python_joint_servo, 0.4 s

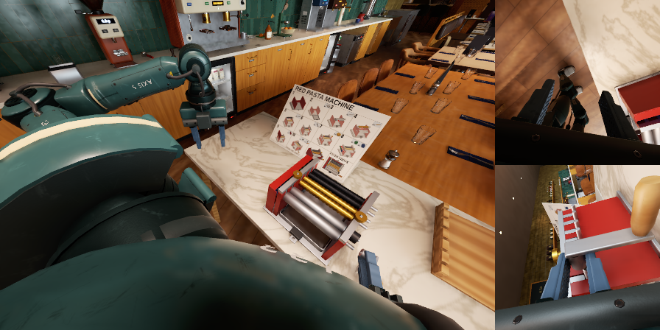R joints 27 45 -91 122 -69 -57 -165, 373 -48 125, 88 48 -3, -3 0 -100, 21. L joints 102 106 -88 130 -83 102 -99, 260 423 262, 0 -1 -100, 82 -57 0, 60. Torso joints 493. Base. Head 48 46. Camera 83 60 571, 46 52 -72, 75 -66 0
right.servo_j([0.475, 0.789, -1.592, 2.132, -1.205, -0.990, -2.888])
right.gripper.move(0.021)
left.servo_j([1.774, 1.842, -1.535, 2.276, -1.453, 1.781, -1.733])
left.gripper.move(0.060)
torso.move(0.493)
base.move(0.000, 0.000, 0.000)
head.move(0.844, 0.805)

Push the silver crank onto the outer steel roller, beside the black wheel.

right.servo_j([0.428, 0.693, -1.592, 2.082, -1.214, -1.092, -2.990])
right.gripper.move(0.000)
head.move(0.842, 0.805)
